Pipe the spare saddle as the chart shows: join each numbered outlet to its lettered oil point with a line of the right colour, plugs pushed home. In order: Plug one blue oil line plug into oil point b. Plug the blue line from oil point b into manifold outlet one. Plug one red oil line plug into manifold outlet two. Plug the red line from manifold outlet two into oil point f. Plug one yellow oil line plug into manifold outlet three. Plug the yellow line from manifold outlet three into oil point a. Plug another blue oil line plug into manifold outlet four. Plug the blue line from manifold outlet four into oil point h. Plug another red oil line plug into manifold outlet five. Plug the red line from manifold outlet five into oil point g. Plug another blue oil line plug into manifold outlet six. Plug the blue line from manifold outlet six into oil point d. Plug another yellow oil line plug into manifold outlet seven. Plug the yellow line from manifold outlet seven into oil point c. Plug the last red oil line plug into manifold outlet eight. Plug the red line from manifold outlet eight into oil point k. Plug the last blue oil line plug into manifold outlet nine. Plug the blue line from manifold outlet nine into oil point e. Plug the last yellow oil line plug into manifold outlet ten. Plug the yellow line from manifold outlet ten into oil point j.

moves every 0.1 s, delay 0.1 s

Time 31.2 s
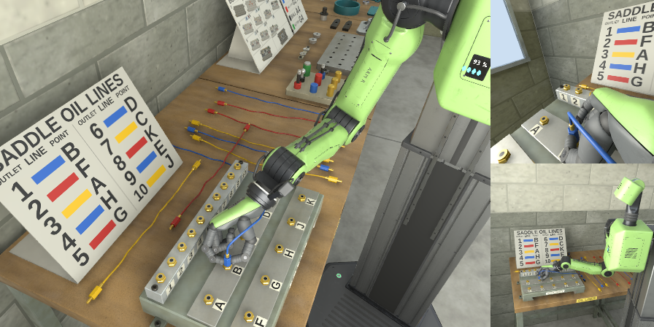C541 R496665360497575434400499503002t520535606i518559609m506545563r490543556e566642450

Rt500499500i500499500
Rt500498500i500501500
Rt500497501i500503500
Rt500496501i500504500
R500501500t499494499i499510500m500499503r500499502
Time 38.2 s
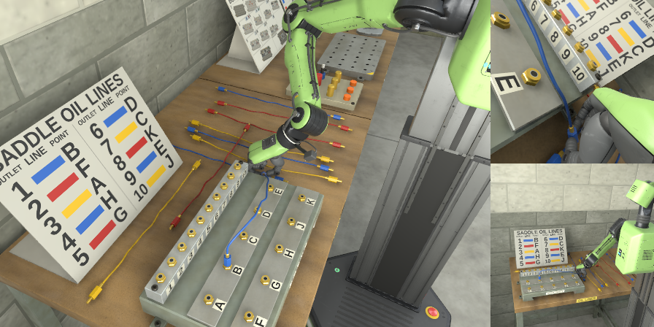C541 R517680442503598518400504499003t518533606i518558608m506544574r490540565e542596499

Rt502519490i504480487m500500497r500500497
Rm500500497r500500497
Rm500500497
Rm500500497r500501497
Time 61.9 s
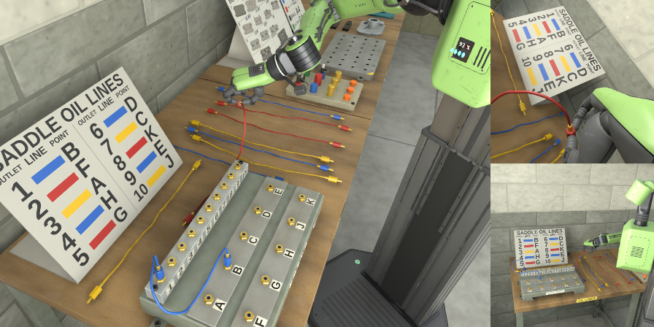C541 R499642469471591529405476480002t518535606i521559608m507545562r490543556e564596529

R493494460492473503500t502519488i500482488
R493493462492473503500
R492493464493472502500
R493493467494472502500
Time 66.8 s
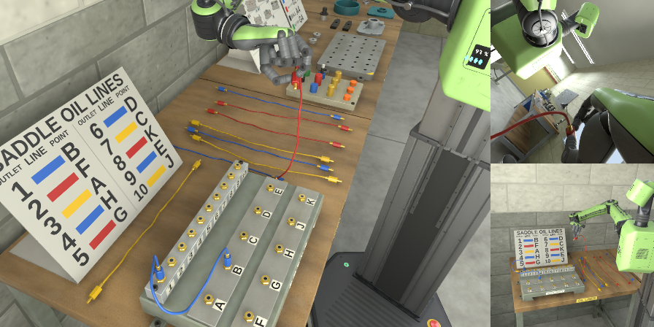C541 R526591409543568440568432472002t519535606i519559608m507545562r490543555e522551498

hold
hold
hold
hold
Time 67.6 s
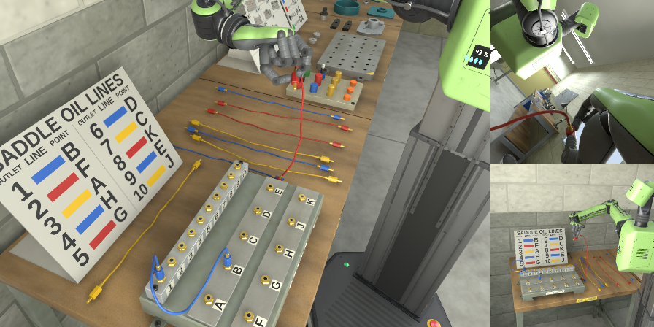C541 R526591409543568440568432472002t519535606i519559608m507545562r490543555e522551498

hold
hold
R498502495497505497500
R495504489494511493500
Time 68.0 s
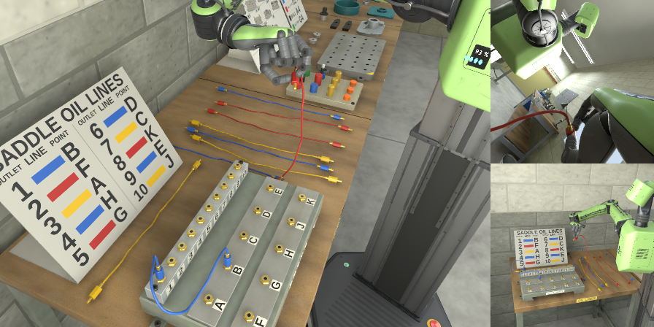C541 R526591409543568440568432472002t519535606i519559608m507545562r490543555e522551498

R493506483491516490500
R490508479490519488500t500510494i501492496r500500501
R486511477491521486500t500511494i501491496
R483514476491522485500t500513493i501489495
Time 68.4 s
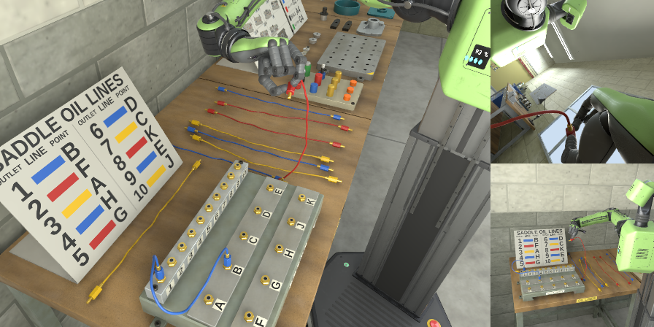C541 R523593402537554425551420468002t519535606i519559608m507545562r490543555e525569503

R481516476492523484500t501514492i502487493
R480517477493523484500t502516490i503485491
R478519479495523483500t503518489i504483490
R476520480496522482500t503520487i504482488
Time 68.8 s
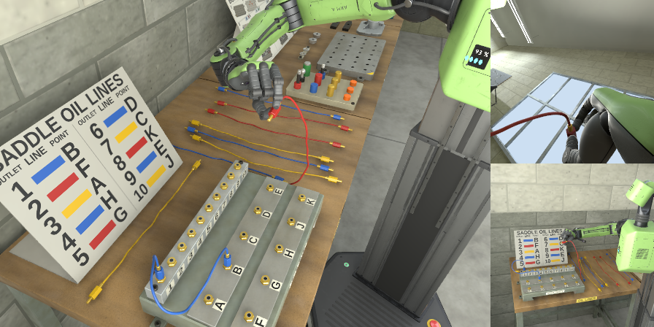C541 R514599391521538410519408466002t518535606i518559609m507545562r490543556e534594502

R475522481497522482500
R475523481497522481500
R474523482498521480500
R474524482499520479500
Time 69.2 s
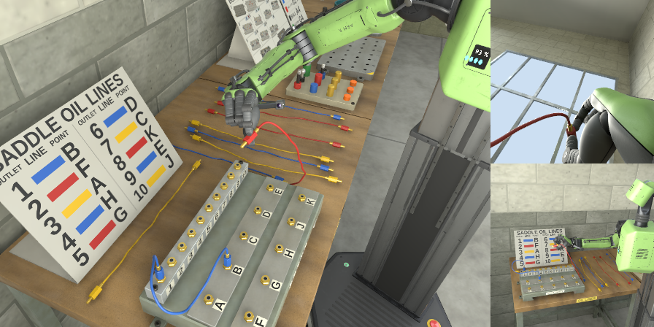C541 R503607383500530405483406471002t518535606i518559608m507545562r490543556e544614496

R474525483500520479500
R474526482501519478500
R475527482501518477500
R476527482502517477500
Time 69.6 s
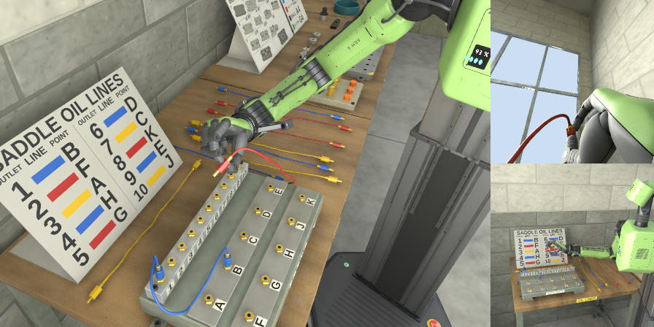C541 R491618376483532407447417481002t518535606i518559609m507545562r490543556e553628484

R476527482503516477500
R476528482503515476500
R478528482504514475500
R479527481505514475500
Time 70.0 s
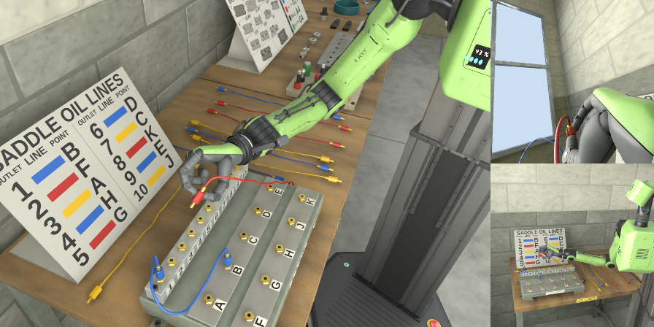C541 R481630368475542413419441495002t518535606i518559609m507545562r490543556e558637468

R480526482507513475500
R482526483508512476500
R485523486508511477500
R488519489507509479500t502520488i504480487
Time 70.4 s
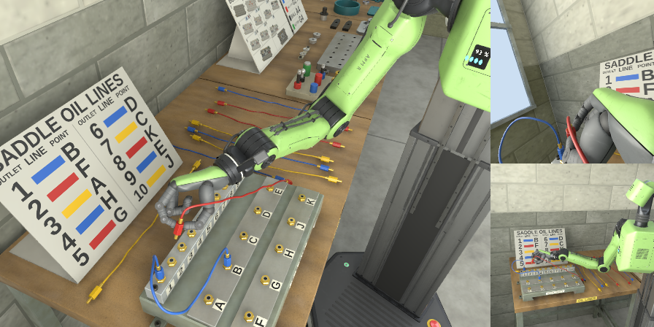C541 R473643361478559422404474508002t518535606i518559609m507545562r490543556e556638450

R492514492506507483500
R495510495506505488500
R497505498504503493500
Rt503518489i503481487
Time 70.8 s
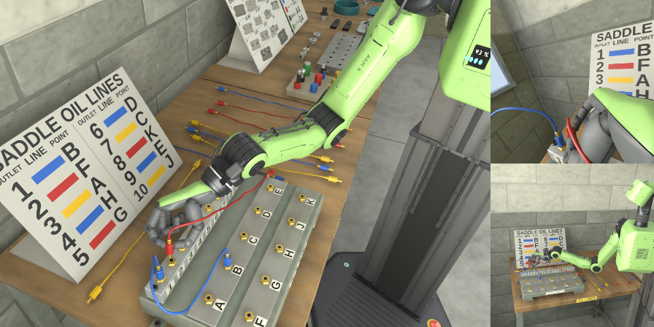C541 R470650357486570430402498518002t517535606i519559609m507545562r490543556e552636438

Rt503514493i503485491r500500499
Rt502510496i501489494
Rt502510495
hold
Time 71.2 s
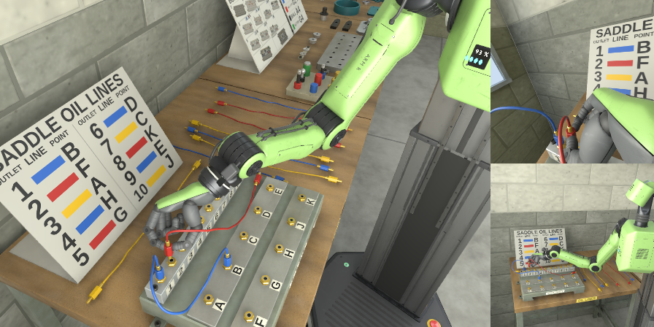C541 R469651357487571431402500519002t517535607i518559609m507545562r490543555e551635437

hold
R500501502504498501500
R500503503507497501500
R500504502505497501500
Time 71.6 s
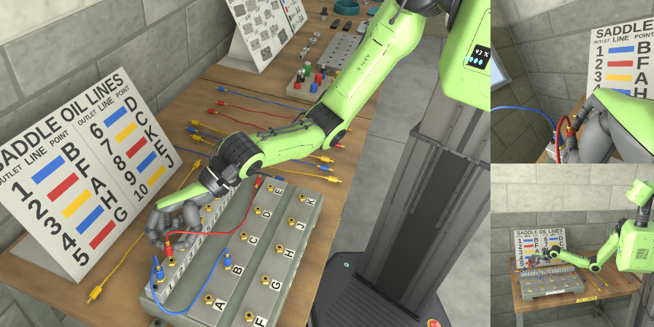C541 R469651358487573433402499518002t517535607i518559609m507545562r490543555e551635437

R501505501
R501505500
R500505500
R500506500
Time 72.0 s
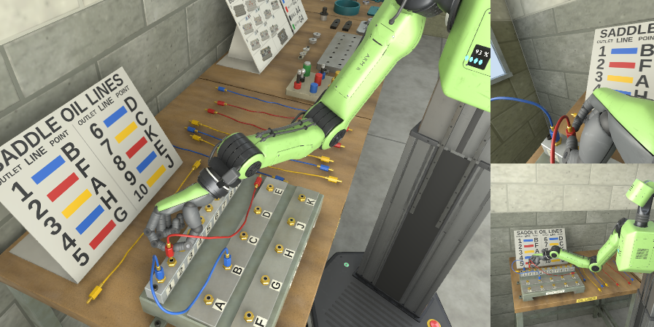C541 R469653358488576436401498515002t517535607i518559609m507545562r490543555e551635437

R500507500
R501508500
R501509501
R501510501t501513493i503487492r500500501
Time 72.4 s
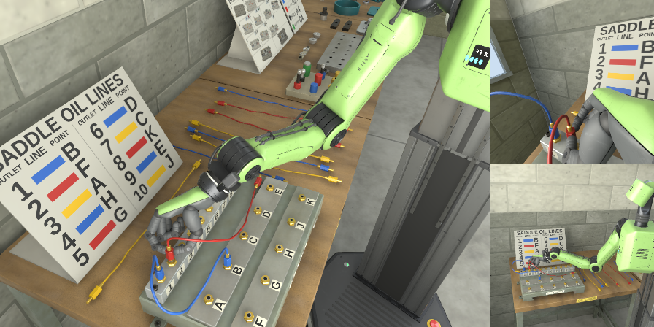C541 R469655358488575435401498515002t518535606i518559609m507545562r490543555e551635437

R501512501501499500500t501515492i503485491
R501511500t501517490i503483489
R501512500t501519489i501482488
R501514500t502521488i502480487
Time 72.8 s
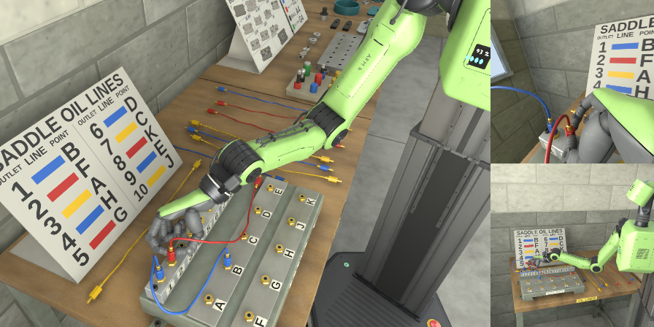C541 R470657359488575435401496514002t518535606i521559608m507545562r490543556e552636438

R502516500501500498500t502521487i503479486
R502518500t502521488
R502520501
R502518501
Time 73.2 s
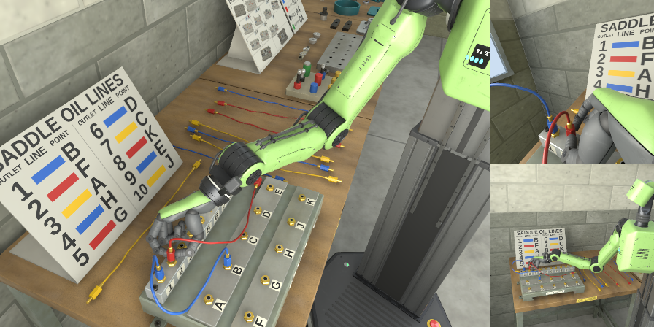C541 R470658359488575435401496514002t519535606i519560608m507545562r490543556e552636438

R502512501
R501506500
R499499499
R499496498
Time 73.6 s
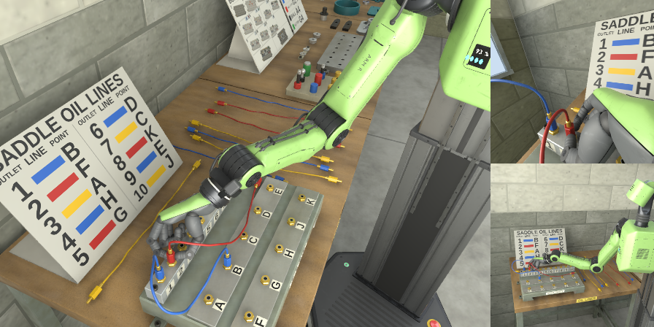C541 R470660359488575435401497514002t520535606i518560608m507545562r490543556e552636438

R499495499
R499499499
R500504500t501522486
R501509500
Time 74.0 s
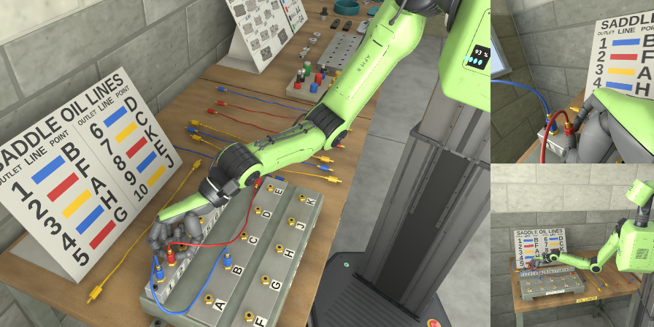C541 R470659359489576436401498514002t519535607i518559609m507545562r490543556e552636437

R502512501
R501507500
R499502499
R499500499
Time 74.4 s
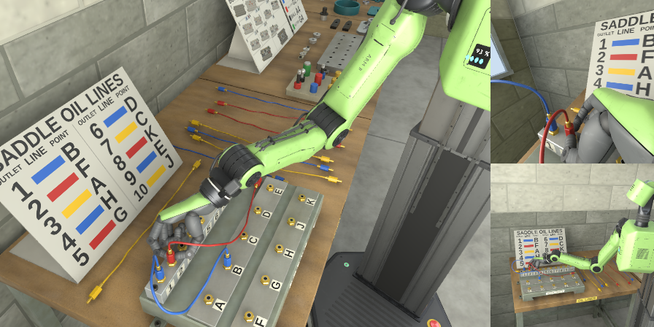C541 R470659359488575435401497514002t520536607i518560609m507545562r490543556e552636438

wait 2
Rt501517490i504483490
Rt500506497i501494497
Rt500499500i500501500
Rt500498500i500502500
Rt500496502i499504500
Rt500495501i499505500
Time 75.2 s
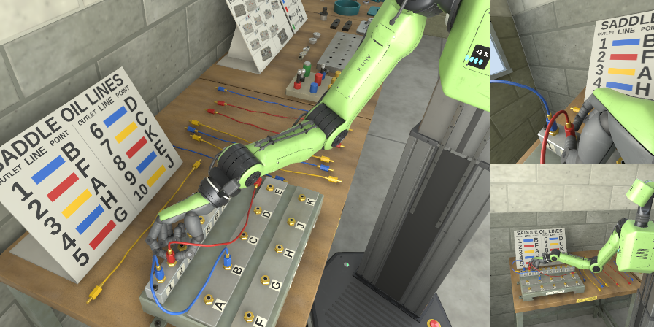C541 R470659358489576436401497514004t519534607i518561609m507545562r490543556e552636437

Rt498488499i498512499m500499505r500498504
Rt498489500i499511499m500499506r500497506
Ri499507499m500500506r500497507
Rt499497499m500500506r500499506
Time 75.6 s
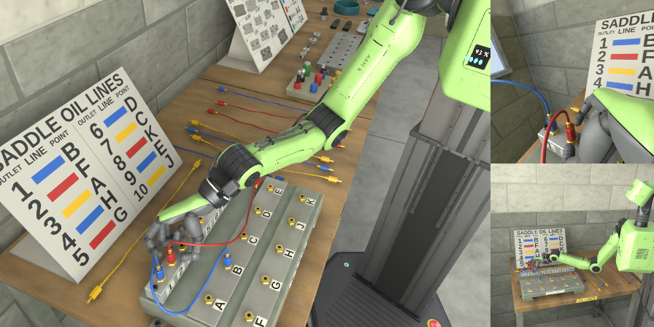C541 R470659358489576436401498514021t518522607i516572608m507544567r490541560e552636437

R501499502500500500500t499499499m500500505r500500504
R503492513500501501500m500499505
R508486526501503501500r500500501
R519489537501503501500r500500501
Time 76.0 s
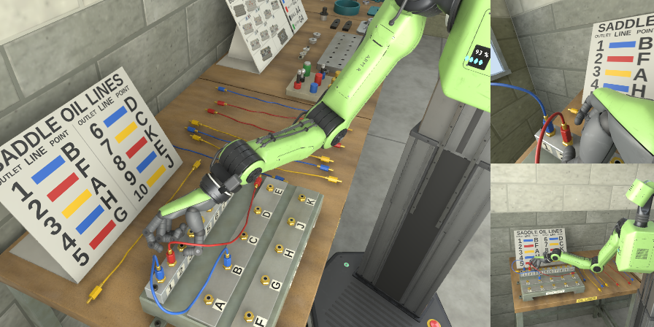C541 R470657362487576436401496515023t517521607i516573608m507544573r490540565e552636440

R530494543501502501500
R538498547501501501500
R540498547502500501500
R538498542506496503500
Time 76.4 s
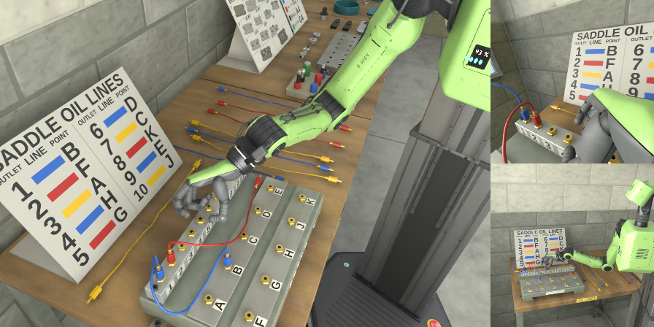C541 R483654381484577438402495518023t516521607i516573608m507544574r490540566e559639460

R534497534510491506500
R526498522514486509500
R518498511517483511500
R513499505519482513500
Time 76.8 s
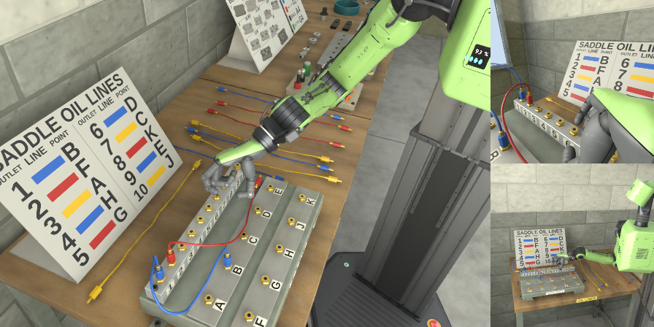C541 R495653394484584449402483502023t516521607i516573608m507544574r490540566e563634481

R512500505520481513500
R512501506519482513500
R512501507519482512500
R512501507520483512500
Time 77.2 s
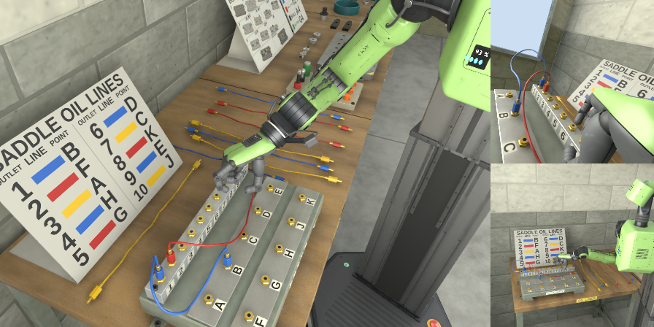C541 R500653398479593469410469468023t516521607i516573608m507544574r490540566e565633485

R512502507520483512500
R513503508520482512500
R513503509520482512500
R513503509520483511500
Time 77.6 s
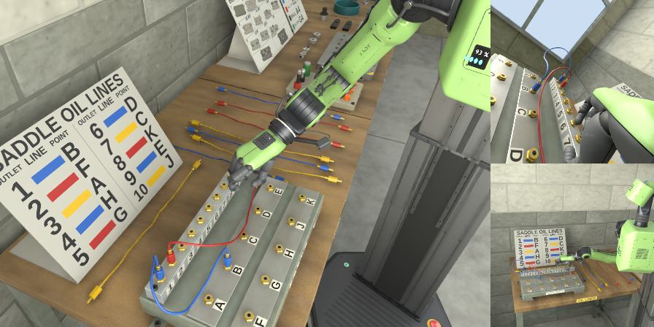C541 R504654402467594490429468437023t516521607i516573608m507544574r490540566e567632488

R513503509520483511500
R513503509520482511500
R513504510520482511500
R512504510518484510500
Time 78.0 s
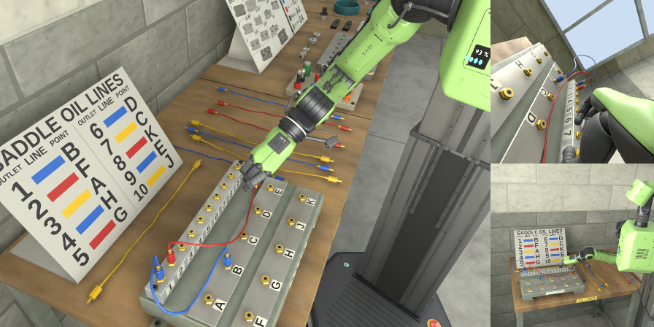C541 R509655407452587506453480414023t516521607i516573608m507544574r490540566e571632490

R511503509517485509500
R509502507514488507500
R507502505510491505500
R504501503505495503500
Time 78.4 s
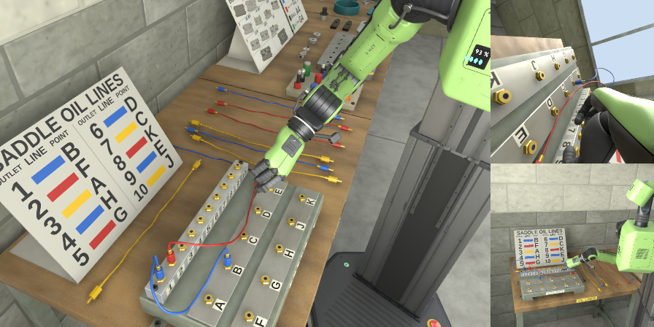C541 R512655411439578514473497404023t516521607i516573608m507544574r490540566e575631493

R502501501502498501500
hold
hold
B500500499
B500500490
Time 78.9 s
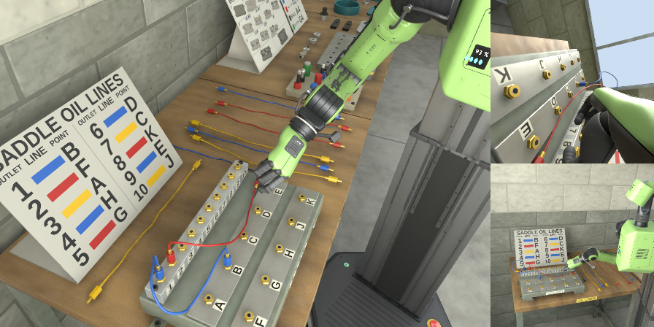C541 R513656411438577515477500403023t516521607i516573608m507544574r490540566e576631493

B500500475
R500500501 B500500465
B500500469
B500500484
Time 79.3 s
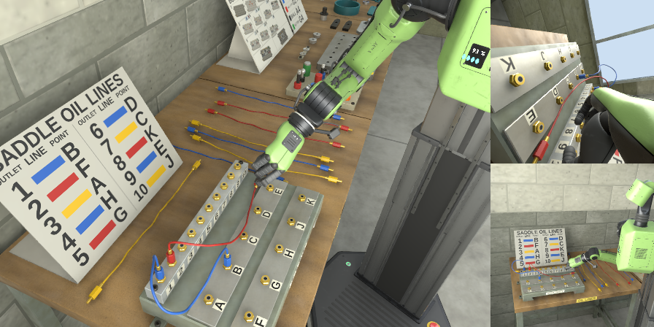C541 R512656418439577518471500404023t516521607i516573608m507544574r490540566e580631497

hold
hold
hold
R500499500
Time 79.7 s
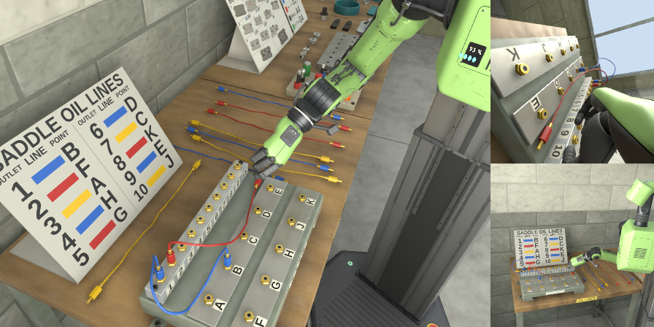C541 R512656422439577520468500405023t516521607i516573608m507544574r490540566e582631498

hold
hold
hold
R499508500
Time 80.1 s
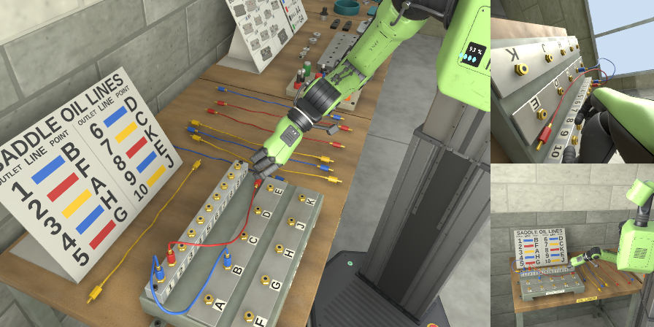C541 R512656422439577520468499405023t516521607i516573608m507544574r490540566e581631498

R498516501500500499500
R498520501500500499500
R499520501500499499500
R500517500
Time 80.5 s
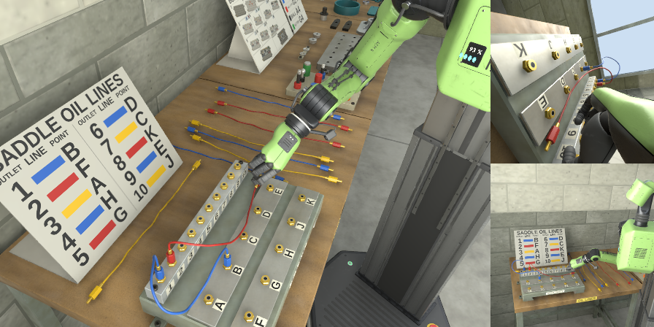C541 R511661422440578520468500405023t516521607i516573608m507544574r490540566e583632497

R501513500
R501507500
R500503500500500500500
R500500500
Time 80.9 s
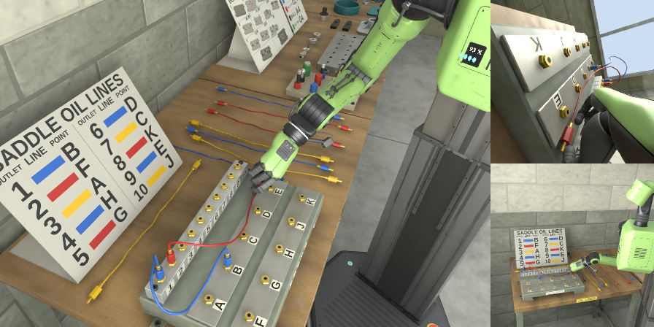C541 R511667422440578519469500405023t516521607i516573608m507544574r490540566e586632497

hold
hold
hold
hold
Rt501505500i501495500
